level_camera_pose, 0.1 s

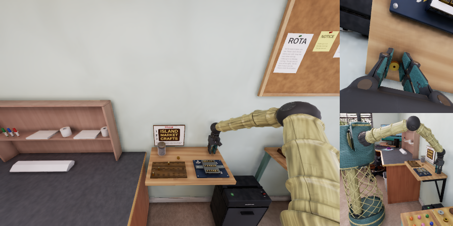R 364 706 765, 0 100 0, -100 0 -1, 25. Base. Camera 728, 0 41 91, 100 0 0
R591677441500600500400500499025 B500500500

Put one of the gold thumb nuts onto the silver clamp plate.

R591677441500600500400500499000
